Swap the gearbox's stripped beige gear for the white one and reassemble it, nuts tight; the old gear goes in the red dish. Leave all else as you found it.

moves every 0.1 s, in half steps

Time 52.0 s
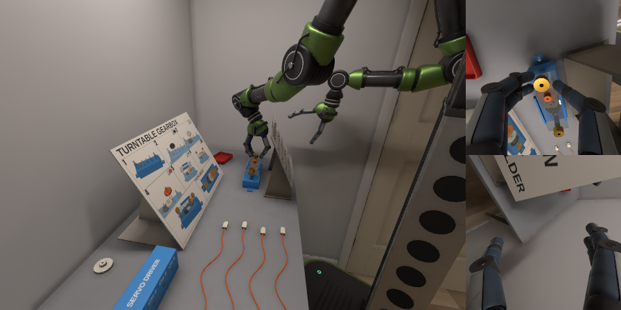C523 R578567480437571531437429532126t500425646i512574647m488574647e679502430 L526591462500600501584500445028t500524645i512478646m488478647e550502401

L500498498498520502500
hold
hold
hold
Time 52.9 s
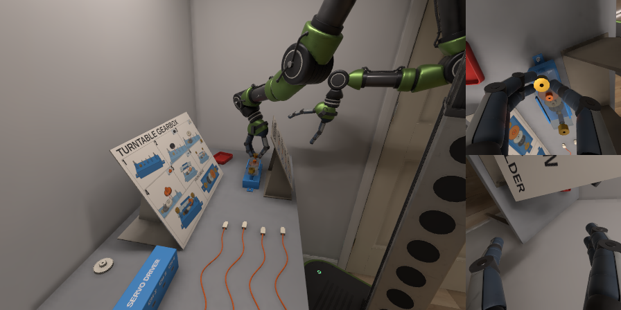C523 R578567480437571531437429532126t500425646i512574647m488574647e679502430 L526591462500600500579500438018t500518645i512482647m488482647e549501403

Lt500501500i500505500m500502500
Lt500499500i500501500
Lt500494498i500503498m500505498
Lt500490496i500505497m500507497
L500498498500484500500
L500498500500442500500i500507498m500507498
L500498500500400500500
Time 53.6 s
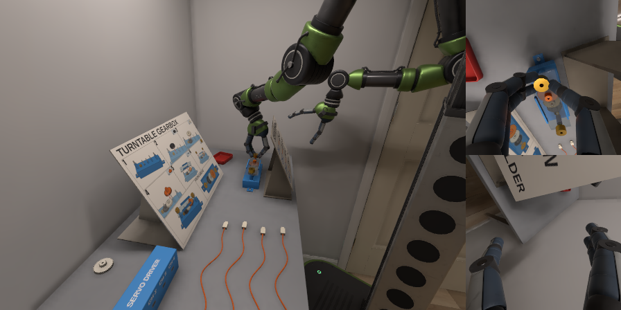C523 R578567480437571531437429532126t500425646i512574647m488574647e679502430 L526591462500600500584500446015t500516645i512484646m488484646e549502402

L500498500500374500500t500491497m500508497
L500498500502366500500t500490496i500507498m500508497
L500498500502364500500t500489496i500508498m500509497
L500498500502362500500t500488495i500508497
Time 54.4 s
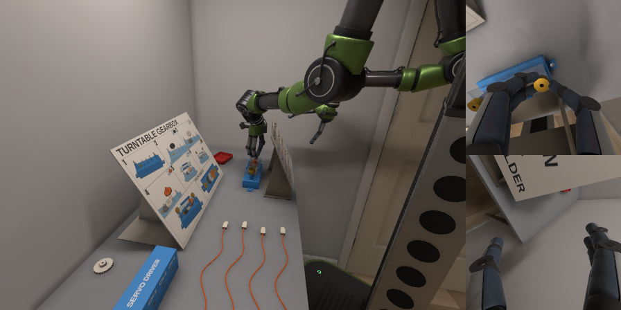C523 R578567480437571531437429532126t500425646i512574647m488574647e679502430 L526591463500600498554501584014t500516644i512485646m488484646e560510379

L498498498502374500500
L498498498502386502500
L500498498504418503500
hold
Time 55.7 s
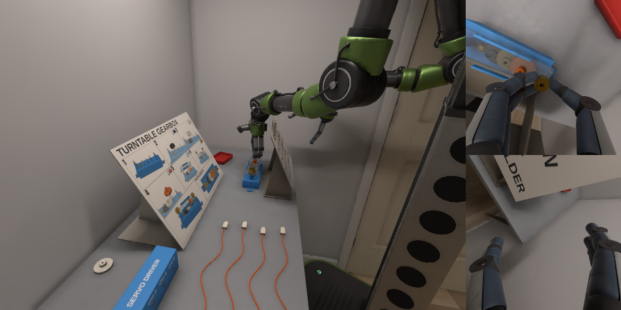C523 R578567480437571531437429532126t500425646i512574647m488574647e679502430 L526591463501600500488501599017t500518645i512483646m488483647e566511372

L502498498500600500500t500503500i500496500m500496500
L502500498500618500500t500505500i500496500m500495500
L504500499502630500500t500505500
L502498498502634498500t500503500i500498500
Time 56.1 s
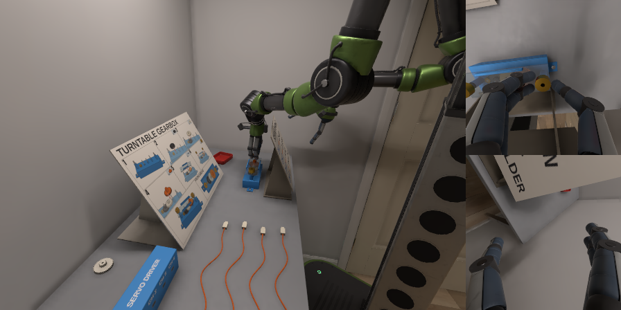C523 R578567480437571531437429532126t500425646i512574647m488574647e679502430 L526591463500600499541501591025t500522645i512480646m488479647e561510378

L502498498500636498500
L500498498500636498500i500499500
L500498498498636500500
L503498496498636500500
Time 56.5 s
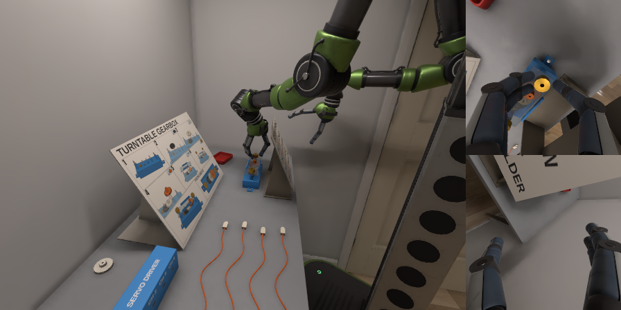C523 R578567480437571531437429532126t500425646i512574647m488574647e679502430 L526591463499600501597501525029t500524645i512478646m488478647e554507389

L503498496498636500500
L501498494498636500500
L501496496498616500500
L501496496498574500500
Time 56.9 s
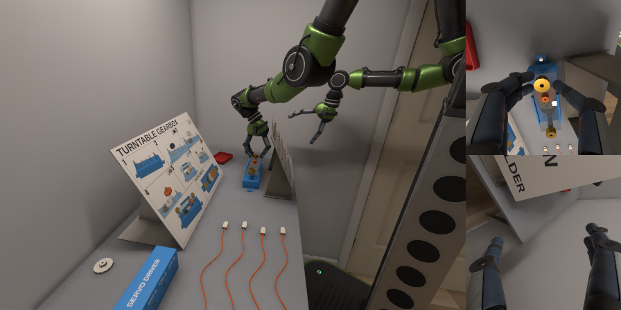C523 R578567480437571531437429532126t500425646i512574647m488574647e679502430 L526591463500600501590501457029t500524645i512478646m488478647e550502401

hold
hold
hold
hold
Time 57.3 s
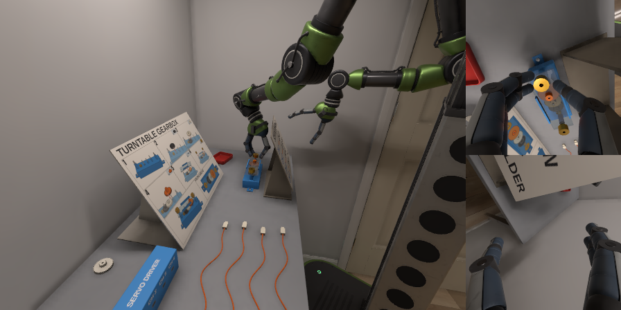C523 R578567480437571531437429532126t500425646i512574647m488574647e679502430 L527591462500600500578500438029t500524645i512478646m488478647e550502403

hold
L500500498t500497500i500503500m500503500
Lt500490500i500504500m500505500
Lt500496500i500504500m500505500
Lt500495500i500504500m500505500
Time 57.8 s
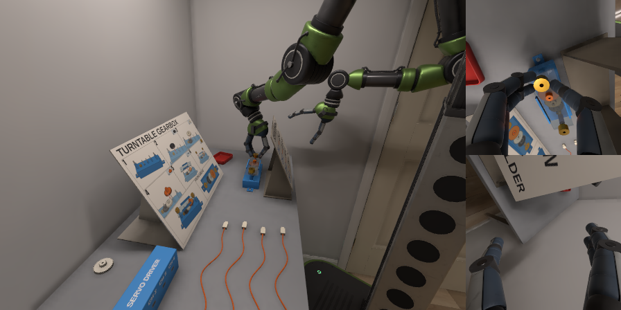C523 R578567480437571531437429532126t500425646i512574647m488574647e679502430 L526591462500600500578500438019t500518645i512481646m488481647e549501403

Lt500497500i500504500m500505500
Li500504500m500501500
Lt500499499i500501499m500502499
Lt500494497i500504498m500506497
Lt500491496i500506498m500509497
Lt500492497m500508497
L500498498500494500500m500507498
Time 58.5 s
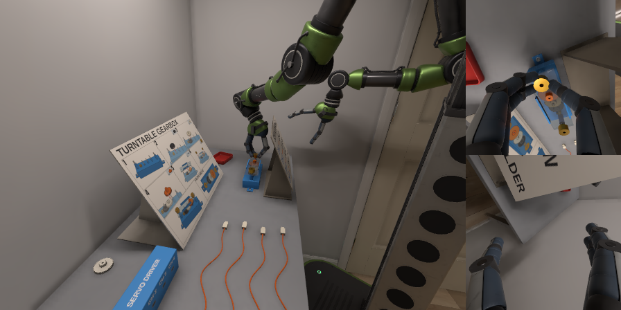C523 R578567480437571531437429532126t500425646i512574647m488574647e679502430 L526591462500600500579500438015t500516645i512484646m488483646e549501403

L500498498500460500500
L500498500500416502500
L500498500500382502500
L500498500500366500500t500492497m500507498
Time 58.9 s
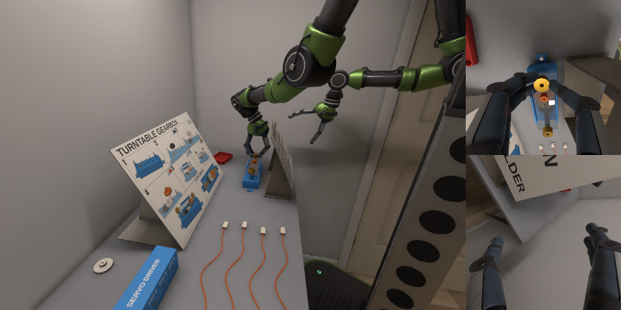C523 R578567480437571531437429532126t500425646i512574647m488574647e679502430 L526591463499600499596501471015t500516645i512484646m488484646e550504398

L500498500500364498500t500490497i500506498m500508498
L500498500502362498500t500489496i500507497m500509497
L500498500502362500500i500508497
L498498500502362500500
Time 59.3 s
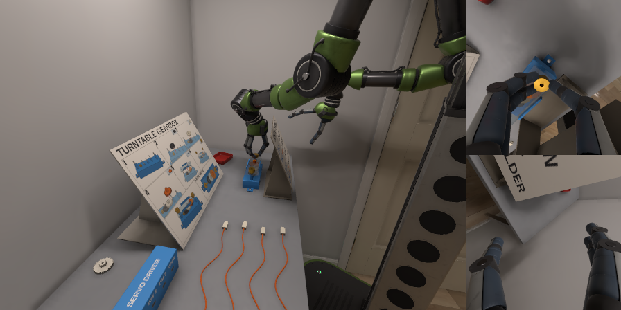C523 R578567480437571531437429532126t500425646i512574647m488574647e679502430 L526591463500600499592501540014t500516645i512485646m488484646e556508386

L498498500502362500500
L498498498502364500500
L498498498502372502500
L498498498502380502500
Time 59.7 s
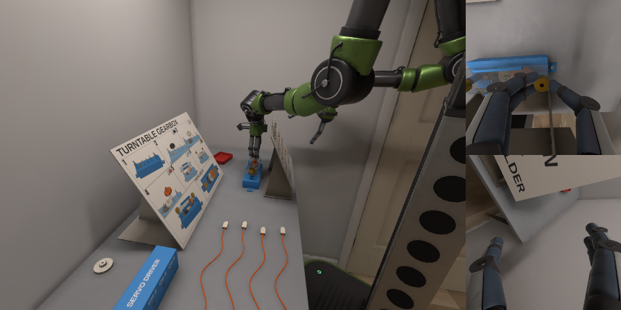C523 R578567480437571531437429532126t500425646i512574647m488574647e679502430 L526591463501600499535501594014t500516645i512485646m488484646e563511376

L498498498502404502500
L500498498504440503500
hold
L500498498502492502500t500491496i500506498m500507497
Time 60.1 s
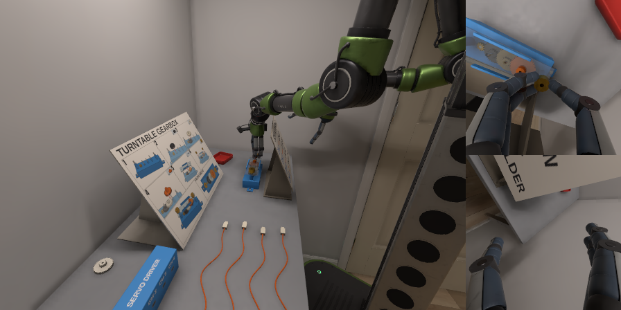C523 R578567480437571531437429532126t500425646i512574647m488574647e679502430 L526591463501600500483500599014t500516645i512485646m488484646e566511372

Lt500492497i500505498m500506498
Li500504498
hold
L500498498500502500500t500496499i500503499m500503499
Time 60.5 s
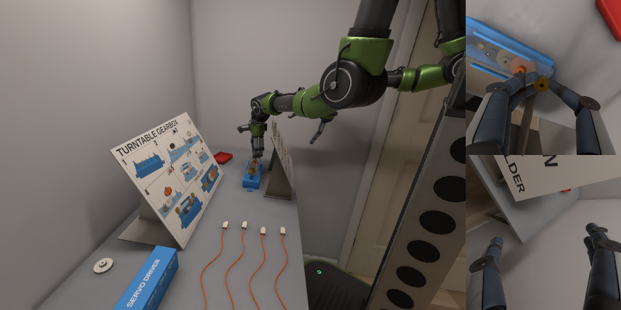C523 R578567480437571531437429532126t500425646i512574647m488574647e679502430 L526591463500600500482500598014t500516645i512484646m488484646e566511372

L500498498500504500500t500499500i500501500m500501500
L501498496500522500500t500501500i500499500m500499500
L503498496500556500500t500503500i500498500m500497500
L502500498500588500500t500504500i500496500m500496500
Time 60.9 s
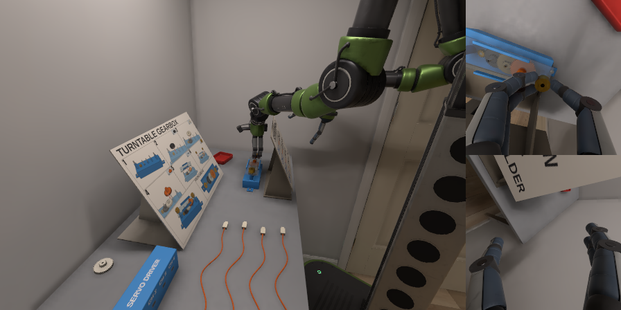C523 R578567480437571531437429532126t500425646i512574647m488574647e679502430 L526591463500600499500501600019t500519645i512483646m488482647e565511372

L504500499500614500500t500503500i500496500m500496500
L502498500500626500500t500502499m500497500
L502498500500634500500
L502496500500636498500t500502500i500499500m500498500
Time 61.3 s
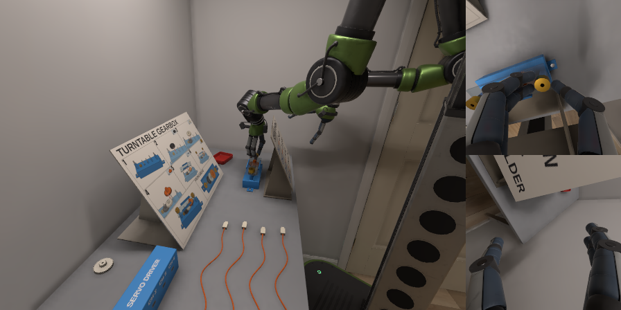C523 R578567480437571531437429532126t500425646i512574647m488574647e679502430 L526591463499600499567501574025t500521645i512479646m488479647e560510379

L502498498500636498500i500498501
L503498496500636498500
L501498496498636500500
L501498494498636500500
